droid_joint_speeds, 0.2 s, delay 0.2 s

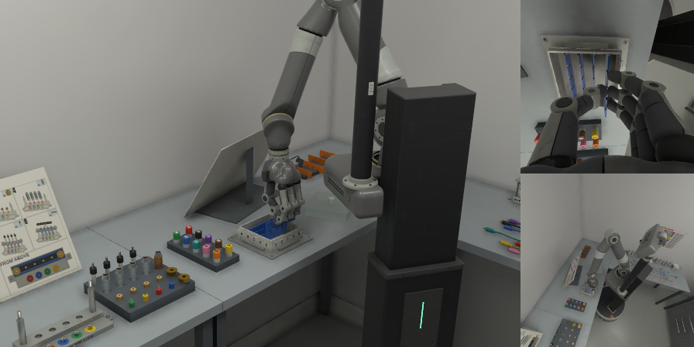R joints -29 26 32 141 -36 27 -129, 206 278 93, -8 -4 -100, -87 -48 8, 0, tips 0 -11 175, 30 9 178, 0 9 177, -30 9 177. Torso joints 857. Camera -1583 871 976, 89 -26 -37, -28 -96 1

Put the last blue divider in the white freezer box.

[-0.03, 0.03, -0.03, -0.01, -0.02, -0.02, 0.04, 1.00, 0.000, 0.000, 0.000, 0.000, 0.000, 0.000, 0.000, 0.000, 0.000, 0.000, 0.000, 0.000, 0.000]
